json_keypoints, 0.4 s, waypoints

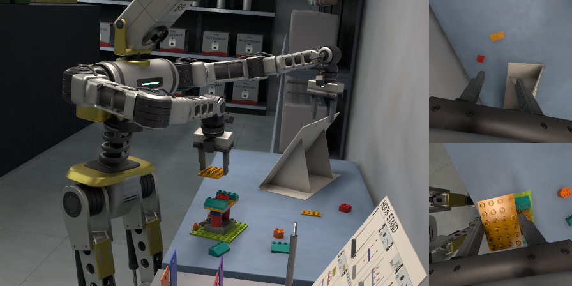R 308 81 184, -6 25 -97, 97 24 0, 63. L 471 468 323, 1 0 -100, -100 7 -1, 55. Base. Camera 1253 -1343 675, -54 81 -23, 82 57 7
{"right": {"points": [316.1, 51.2, 299.7, 268.3, 71.2, 183.8, 348.4, 91.3, 183.7]}, "left": {"points": [469.9, 467.7, 442.9, 433.0, 470.4, 322.7, 508.1, 465.1, 323.1]}, "base": [0.0, 0.0, 0.000]}

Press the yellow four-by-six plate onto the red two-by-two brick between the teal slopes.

{"right": {"points": [319.9, 50.1, 298.5, 276.5, 71.3, 182.9, 347.0, 89.0, 182.5]}, "left": {"points": [473.6, 464.9, 441.6, 436.1, 469.4, 321.6, 511.2, 464.0, 321.6]}, "base": [39.3, -0.1, -0.033]}
